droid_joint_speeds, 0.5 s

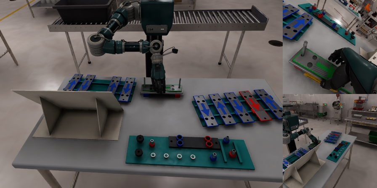R joints 76 27 -94 121 37 -84 98, 459 61 58, -1 13 -99, 100 4 -1, 68, tips 15 5 124, 21 87 126, 4 90 126, -12 88 122, -27 88 109. Torso joints 705. Base. Camera 1315 31 751, -75 -8 -66, -8 100 -4

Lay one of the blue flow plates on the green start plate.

[0.16, 0.32, 0.13, 0.22, 0.26, 0.14, -0.32, 0.30, 0.000, 0.003, 0.000, 0.000, 0.000, 0.000, 0.000, -0.006, 0.000, 0.000, 0.000, 0.000, -0.001, 0.003, 0.000, 0.000, 0.000, 0.000, 0.000]
